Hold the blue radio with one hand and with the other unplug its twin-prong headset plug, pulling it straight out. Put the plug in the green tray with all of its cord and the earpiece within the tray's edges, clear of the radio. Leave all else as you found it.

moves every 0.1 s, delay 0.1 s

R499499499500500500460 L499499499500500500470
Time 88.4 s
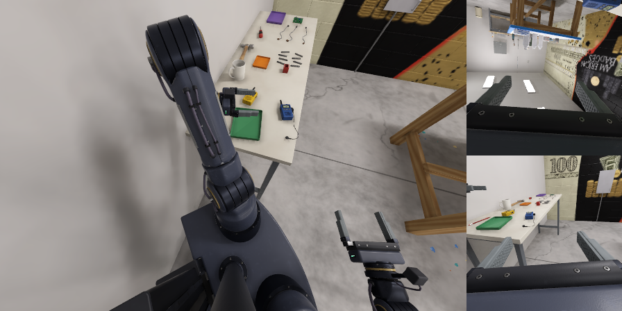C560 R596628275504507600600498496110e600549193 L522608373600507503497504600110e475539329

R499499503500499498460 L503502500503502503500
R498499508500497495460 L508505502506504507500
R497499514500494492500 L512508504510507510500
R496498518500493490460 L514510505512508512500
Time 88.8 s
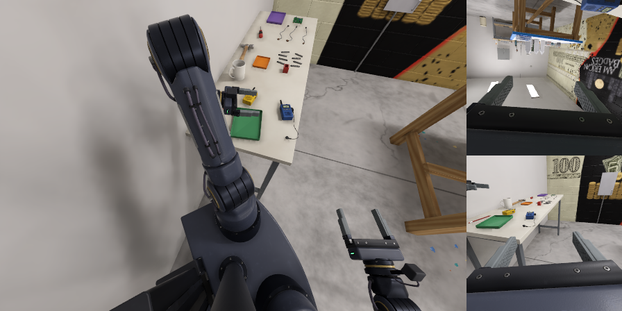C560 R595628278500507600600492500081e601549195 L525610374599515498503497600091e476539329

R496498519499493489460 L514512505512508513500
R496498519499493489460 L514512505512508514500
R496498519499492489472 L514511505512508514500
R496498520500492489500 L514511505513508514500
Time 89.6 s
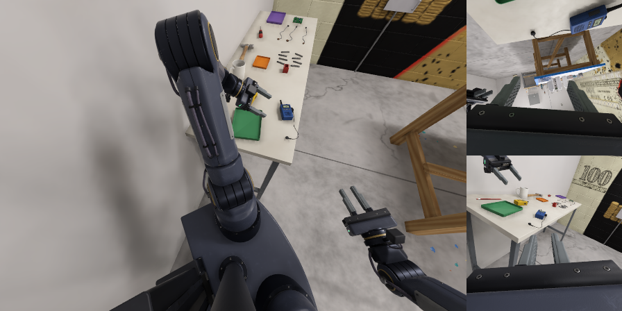C560 R592627295482512598590462522024e599549205 L538621379583554487533470589080e480538328

R496498518499492489500 L513511507513508513500
R496499519500492489500 L513511507513509514500
R496499519500492489500 L513510507512509514500
R497499519499493489500 L513510507512509513500
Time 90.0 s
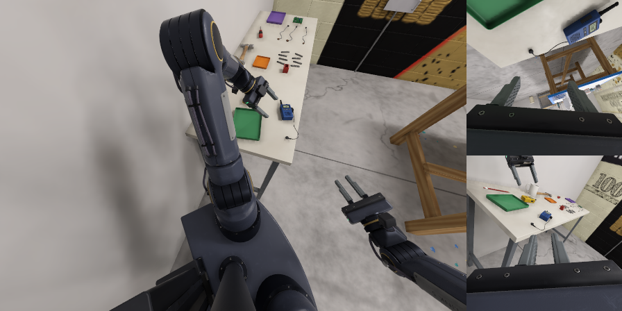C560 R591627303473516595580449532024e599549210 L543625383570571488551463578080e482538329

R497498518499493489500 L513510507513509513500
R496499518500492489500 L513510508513509513500
R496499518500492489500 L513510508512508513500
R497499518499492490500 L513510508512508513500
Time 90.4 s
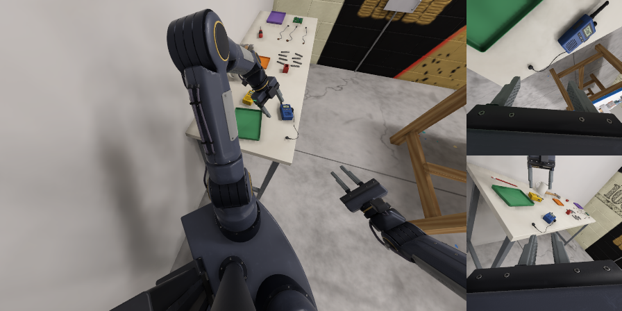C560 R589626312465522591566437540024e597549215 L549630386554584494567462564080e485539332

R497498518499492490500 L513509508513509513500
R497499518500492489500 L514509508513509513500
R497499519500492489500 L514509509513509513500
R497499518500492489500 L513509509513509512500
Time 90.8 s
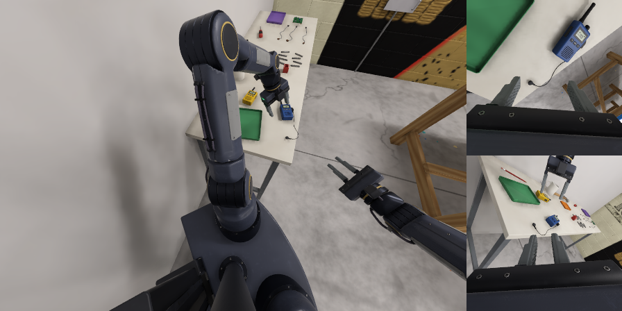C560 R588626320459528586551429548024e596549221 L555634390537593504581465547080e490540335

R497499518499493489500 L513509509513509512500
R496499518500493489500 L513508509512509513500
R496499519500492489500 L515508509513509513500
R498499518500492489500 L514508509513509513500e521507510
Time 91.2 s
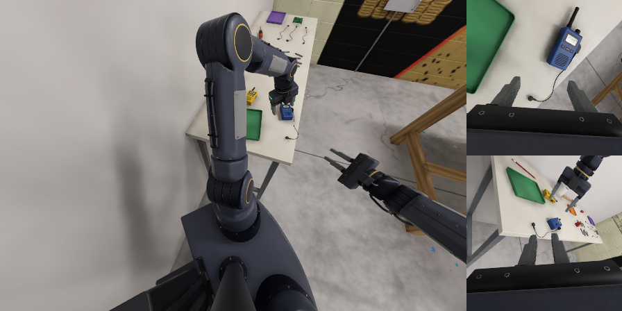C560 R587626327455535582536423552024e594550226 L560638394523596515591473533080e495542338

R498499517499492490500 L514508509513509512500
R497499517499492490500 L514508510513509512500
R496499518500492489500 L515508510514509512500
R497499518500492489500 L515507510514509513500
